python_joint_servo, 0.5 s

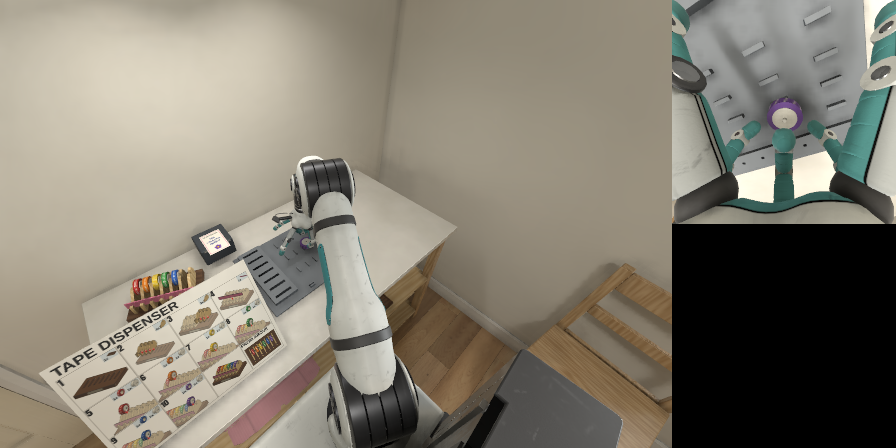R joints 27 51 77 5 53 47, 639 -279 836, 3 7 -100, 21 -98 -6, 104, tips 0 -119 127, 112 -37 129, 24 33 147, 12 -17 93, -39 -12 146. Torso joints 647. Base. Camera 5 129 1599, 54 -50 -68, -67 -74 0
arm.servo_j([0.478, 0.890, 1.341, 0.095, 0.916, 0.822])
arm.gripper.move(0.104)
arm.move_thumb(0.000, -0.119, 0.127)
arm.move_index(0.112, -0.037, 0.129)
arm.move_middle(0.024, 0.033, 0.147)
arm.move_ring(0.012, -0.017, 0.093)
arm.move_little(-0.039, -0.012, 0.146)
torso.move(0.647)
base.move(0.000, 0.000, 0.000)

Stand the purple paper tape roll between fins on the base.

arm.servo_j([0.475, 0.887, 1.347, 0.094, 0.911, 0.827])
arm.move_thumb(0.000, -0.118, 0.127)
arm.move_index(0.112, -0.036, 0.129)
arm.move_middle(0.023, 0.033, 0.147)
arm.move_little(-0.039, -0.012, 0.147)
